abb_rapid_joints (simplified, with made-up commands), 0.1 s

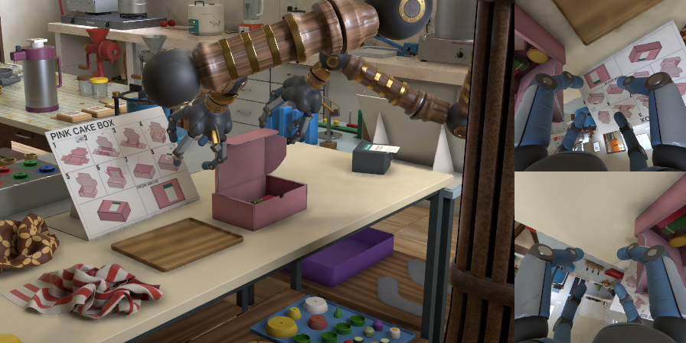R joints 58 35 -79 119 21 -86 -40, 725 -178 208, 61 12 -79, 13 96 24, 90, tips 0 -54 179, 55 0 179, 0 55 179, -55 0 179. L joints 57 75 -107 121 33 -65 2, 720 188 208, 62 -10 -78, -16 96 -25, 91, tips 0 55 179, 55 0 179, 0 -55 179, -55 0 179. Torso joints 442. Base. Camera -674 1507 734, 63 -72 -29, -75 -66 0
T_ROB_R: MoveAbsJ [58.1,34.6,-79.5,119.4,21.4,-85.6,-40.3], v10, fine, tool0;
T_ROB_R: g_MoveTo 89.9;
T_ROB_R: Set_thumb [0.0,-54.4,178.5];
T_ROB_R: Set_index [54.7,0.4,179.1];
T_ROB_R: Set_middle [-0.2,55.1,179.2];
T_ROB_R: Set_ring [-54.6,0.2,178.7];
T_ROB_L: MoveAbsJ [56.7,75.3,-107.1,120.6,32.6,-65.2,1.7], v10, fine, tool0;
T_ROB_L: g_MoveTo 90.6;
T_ROB_L: Set_thumb [0.0,54.9,178.8];
T_ROB_L: Set_index [54.7,-0.2,178.6];
T_ROB_L: Set_middle [-0.2,-55.3,178.8];
T_ROB_L: Set_ring [-54.8,0.0,178.8];
Set_torso [442.3];
Set_base [0.0,0.0,0.0];

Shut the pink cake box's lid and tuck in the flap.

T_ROB_R: MoveAbsJ [55.8,34.5,-80.4,119.3,19.3,-85.5,-38.0], v150, fine, tool0;
T_ROB_R: g_MoveTo 90.0;
T_ROB_R: Set_thumb [0.0,-53.9,178.5];
T_ROB_R: Set_index [54.8,0.4,179.1];
T_ROB_R: Set_middle [-0.2,55.2,179.2];
T_ROB_R: Set_ring [-54.7,0.2,178.7];
T_ROB_L: MoveAbsJ [53.6,74.5,-106.8,120.3,31.8,-67.7,3.5], v150, fine, tool0;
T_ROB_L: Set_thumb [0.0,55.0,178.8];
T_ROB_L: Set_index [54.8,-0.2,178.6];
T_ROB_L: Set_middle [-0.2,-55.4,178.8];
T_ROB_L: Set_ring [-54.4,0.0,178.8];
Set_torso [443.9];
